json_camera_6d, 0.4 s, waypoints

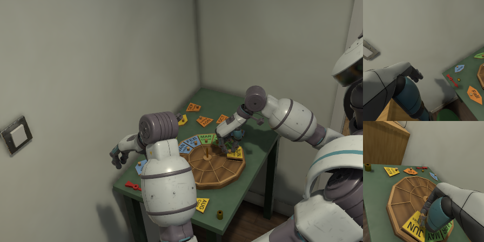R 199 117 1670, 12 79 60, -99 13 2, 0, tips 22 43 153, 24 71 155, 9 56 79. L -133 149 1270, 8 78 62, 86 26 -43, 119, tips 21 14 152, 30 -130 154, 6 -130 154. Base. Camera 1205, -8 -78 -62
{"right": {"position": [0.199, 0.117, 1.670], "rotation": [0.061, 0.600, -0.798, -0.991, 0.134, 0.025], "gripper": 0.000, "thumb": [0.022, 0.043, 0.153], "index": [0.024, 0.071, 0.155], "middle": [0.009, 0.056, 0.079]}, "left": {"position": [-0.133, 0.149, 1.270], "rotation": [0.499, -0.566, 0.656, 0.863, 0.258, -0.435], "gripper": 0.119, "thumb": [0.021, 0.014, 0.152], "index": [0.030, -0.130, 0.154], "middle": [0.006, -0.130, 0.154]}, "base": [0.000, 0.000, 0.000]}

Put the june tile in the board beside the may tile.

{"right": {"position": [0.201, 0.126, 1.680], "rotation": [0.098, 0.589, -0.802, -0.983, 0.182, 0.013], "gripper": 0.000, "thumb": [0.025, 0.056, 0.149], "index": [0.026, 0.058, 0.151], "middle": [0.009, 0.056, 0.079]}, "left": {"position": [-0.133, 0.149, 1.270], "rotation": [0.499, -0.566, 0.656, 0.863, 0.258, -0.435], "gripper": 0.119, "thumb": [0.021, 0.014, 0.152], "index": [0.030, -0.130, 0.154], "middle": [0.006, -0.130, 0.154]}, "base": [0.000, 0.000, 0.000]}
